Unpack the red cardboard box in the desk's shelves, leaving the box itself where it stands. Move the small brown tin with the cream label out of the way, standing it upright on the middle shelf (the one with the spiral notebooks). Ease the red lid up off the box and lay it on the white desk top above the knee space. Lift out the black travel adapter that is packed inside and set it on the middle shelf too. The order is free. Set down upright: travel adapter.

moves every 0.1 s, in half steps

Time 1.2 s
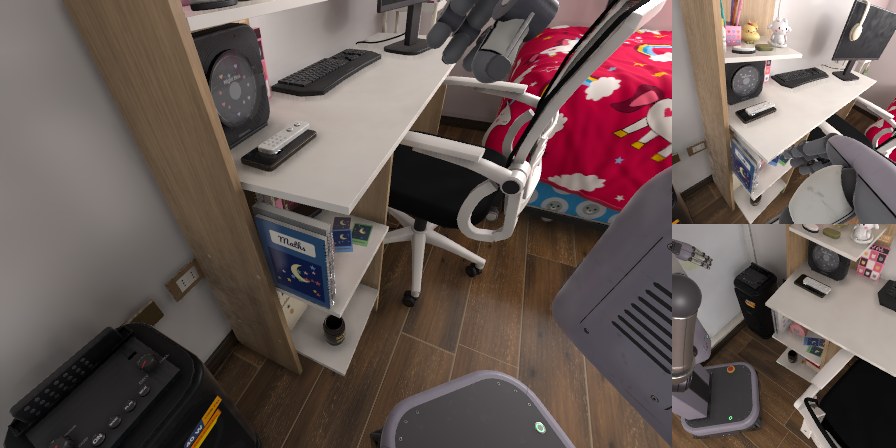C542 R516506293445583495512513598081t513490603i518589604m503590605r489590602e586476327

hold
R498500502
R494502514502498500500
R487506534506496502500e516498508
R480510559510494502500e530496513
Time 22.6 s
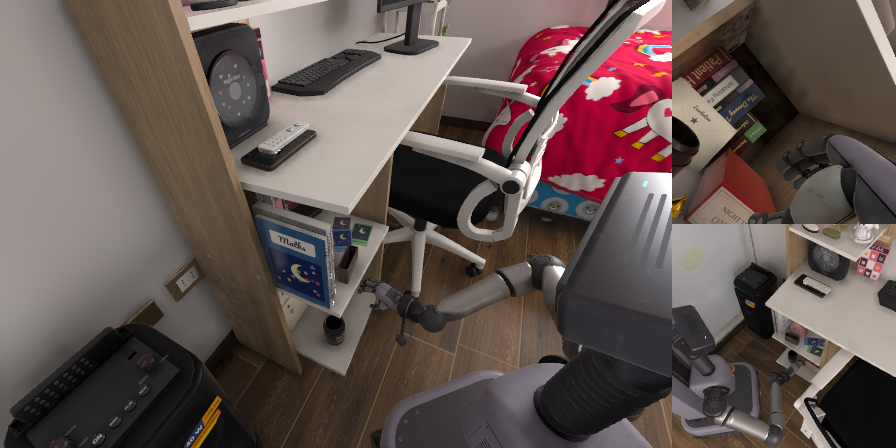C542 R517693384445574539445433550044t513511605i518567606m503568605r489568602e624650368

R499580586506472496500
R500560574506478492500
R501538550506486492500
R501518528
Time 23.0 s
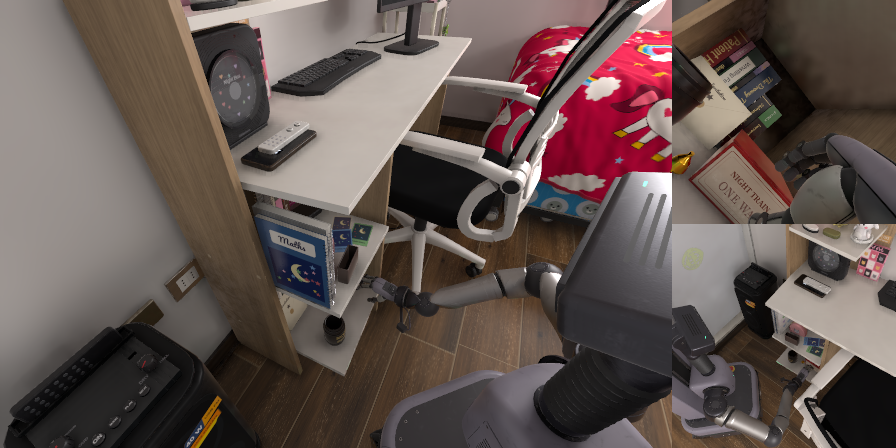C542 R517705396442574534437433539044t513511605i518567606m503568605r489568602e623654366

hold
hold
hold
hold
R492502504504500506500t500509500i500491500m500492500r500491500
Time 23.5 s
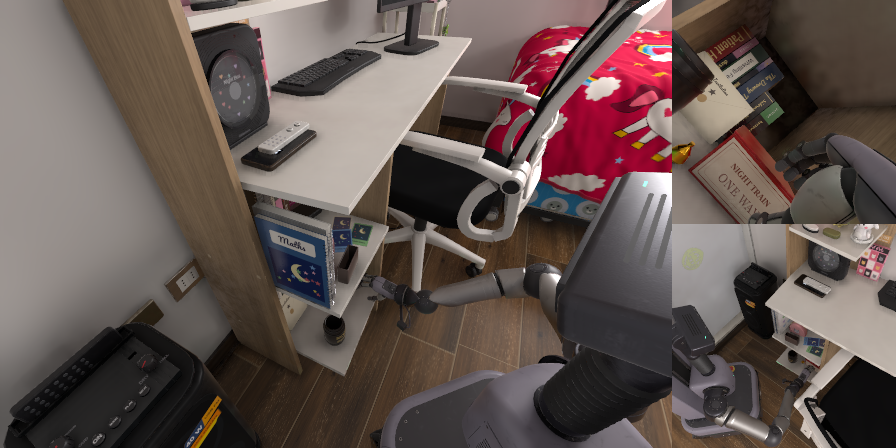C542 R517706398442574534436433538044t513511605i518567606m503568605r489567602e623654366

R488508508508498512500t500503499i500498499m500499500r500494500
R484514512510500516500t500508499i499496499m500498500r500494500
R482516511511500518500t500505500i500494500m500495500r500495500
R482518511511500518500t500503500i500496500m500495500e479550481
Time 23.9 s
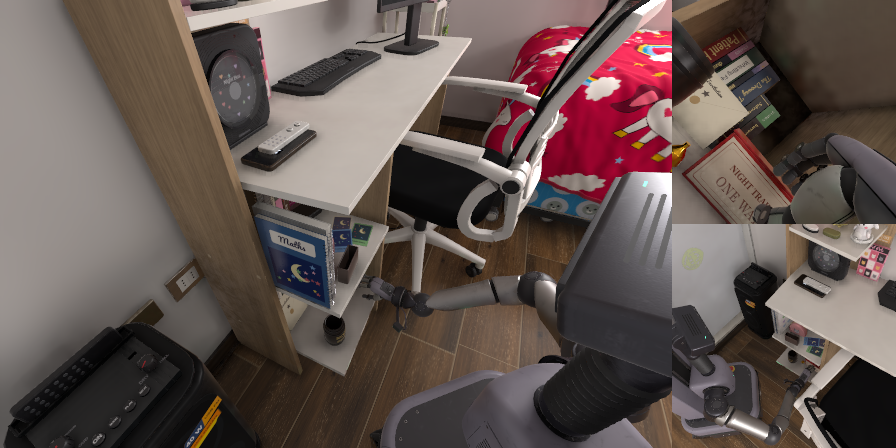C542 R514708400435566538443425534029t513519604i518560605m503562605r489559602e621660365

R482518509511500518500t500503500i500496500m500495500e474546483
R484516510511500518500t500501500m500499500e474538485
R484514510510500516500t500507499i500496500m500499500e472528489
R486510508t500501500i500499500
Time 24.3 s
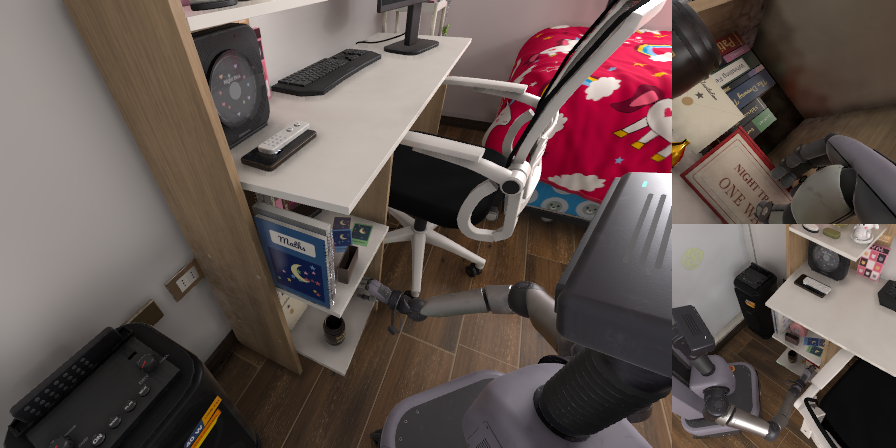C542 R511710402429557541451418529022t513523604i518556605m503559605r489557602e617667362

R488508506t500506499i500497500m500497500
R490502506502500502500t500501500i500499500m500499500
R492500506t500506499i500496499m500498499
R492496504t500497501i500502500m500499500
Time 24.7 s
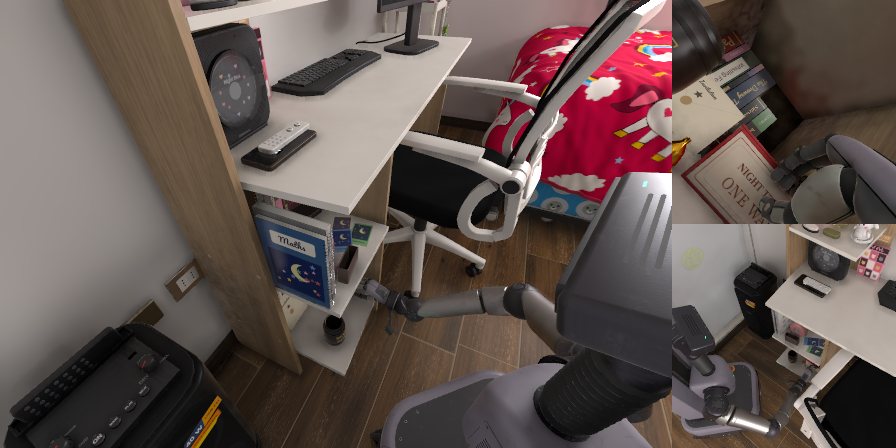C542 R509711403428556541452417528016t513527604i518554605m503556604r489557602e614668362

R494492504502500502500
R494488502
R496484502502500504500m500501501
R496478502504500506500
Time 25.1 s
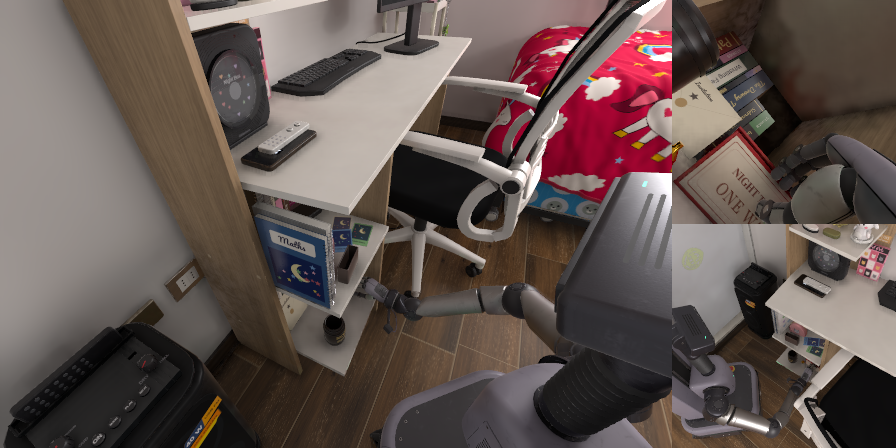C542 R508709403427554542453416527021t513523605i518556605m503556605r489557602e613668362

R496472502506500508500
R492462504506500510500
R488452506508500512500
R484446510510500514500m500501500
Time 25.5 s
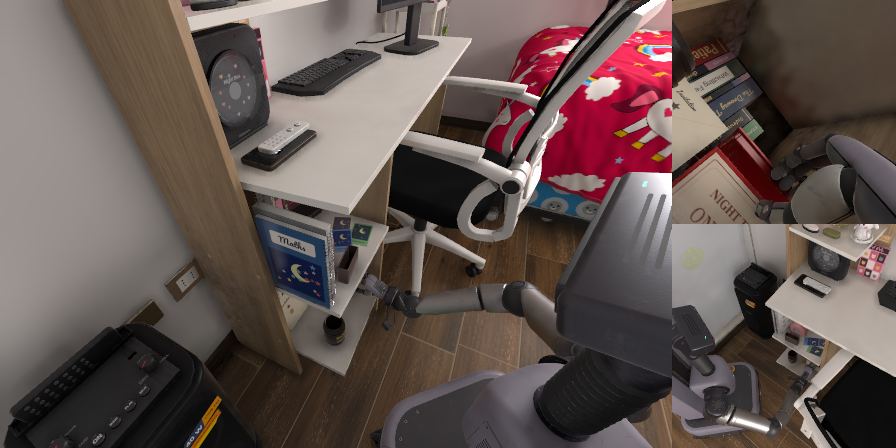C542 R507702404424548544458412524022t513522605i518557605m503556605r489557602e613667362

R480442511510500516500
R478444513510500516500e482498501
R476444515509500518500
R471448517511500518500
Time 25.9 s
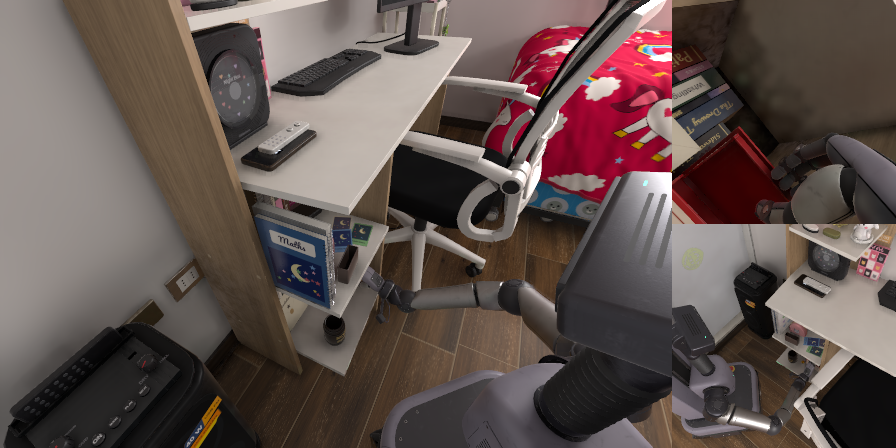C542 R503693406420538546467407519022t513522605i518557605m503557605r489557602e610666363

R467450517512500516500
R465452519512500516500
R461454523510500516500
R457458525509500518500
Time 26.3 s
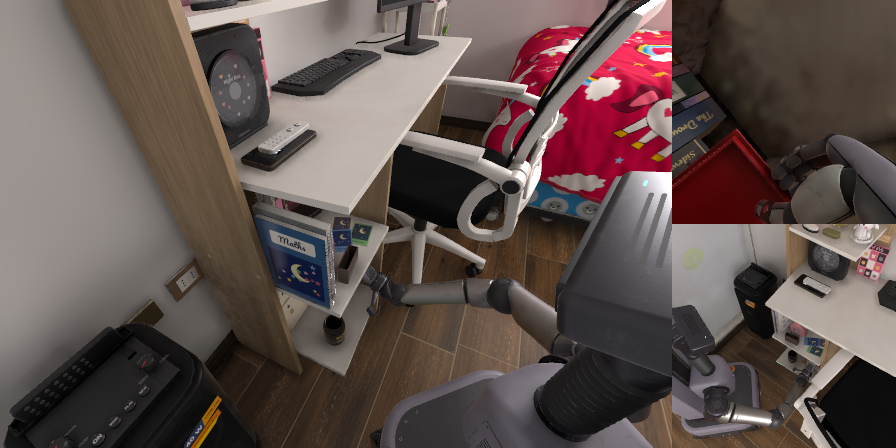C542 R497685410416527548477404514022t513522605i518557605m503557605r489557602e603665363

R455462527509500518500
R453466527512500516500
R453468527512500516500
R465468519508500512500
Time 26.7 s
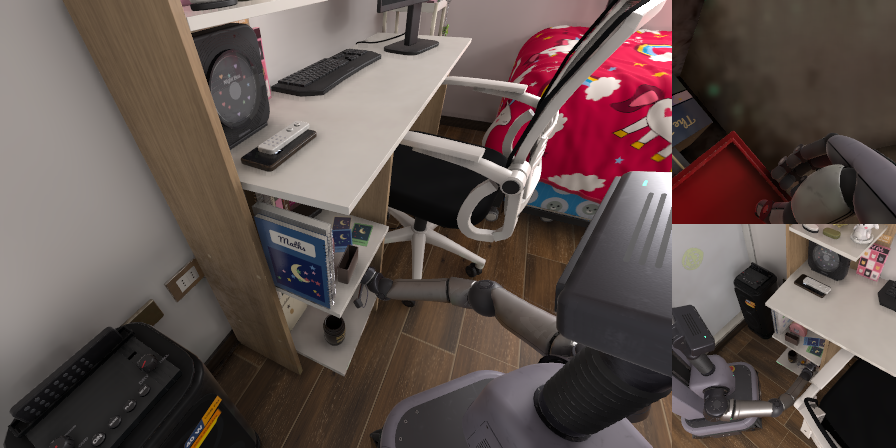C542 R489679414414515549487401508022t513522605i518557605m503557605r489557602e590664362

R480472509
R492484506498502498500
R496498502494502490500
R504508498489500480500
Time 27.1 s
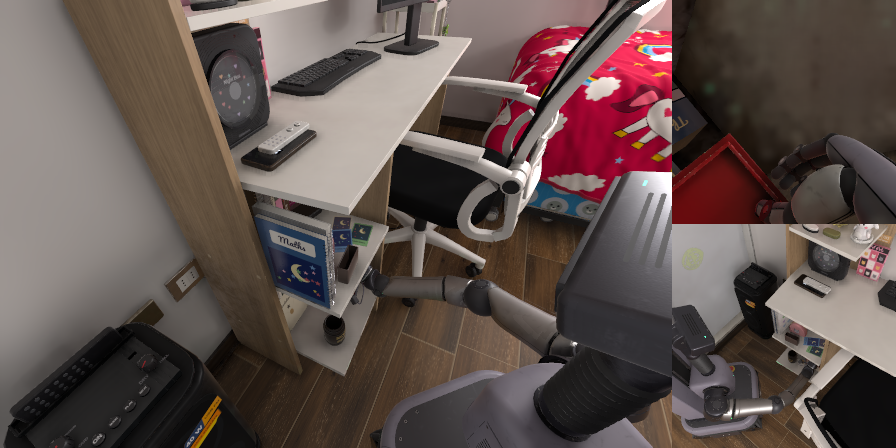C542 R487677415415517549485402509022t513522605i518557605m503557605r489557602e587663361

R514514490485500474500e559494520
R520518489483500469500e570496518
R522520485481500469500
R518520487483500469500
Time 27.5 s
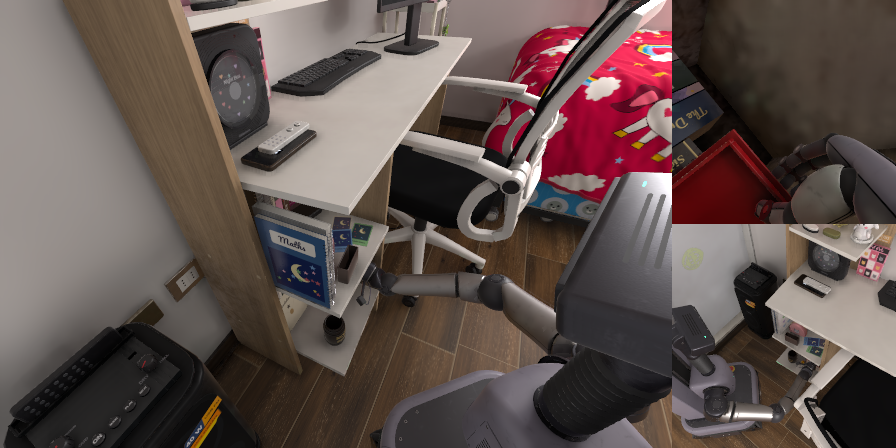C542 R490681414420537547469407519022t513522605i518557605m503557605r489557602e597662364

R516518488483498471500
R510512492489498480500
hold
hold
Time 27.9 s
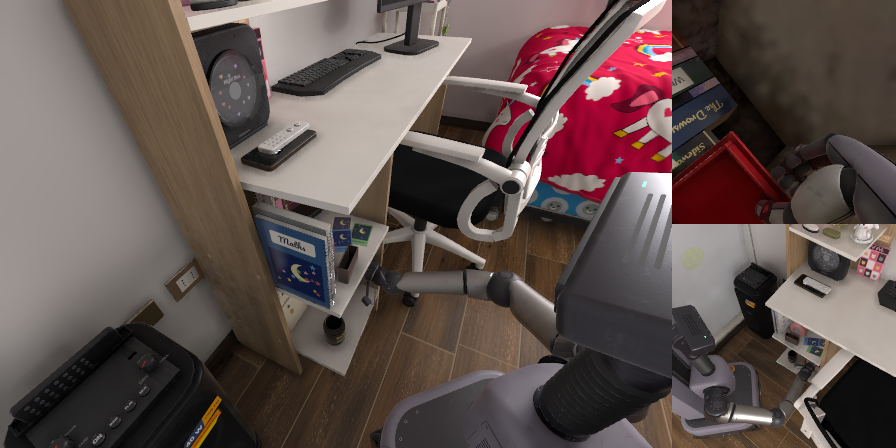C542 R492683412424548544459412524022t513522605i518557605m503557605r489557602e602660366

R500500500500500498500
hold
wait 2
R502500498498500498500t500506500i500496500m500495500r500494500
R502504498
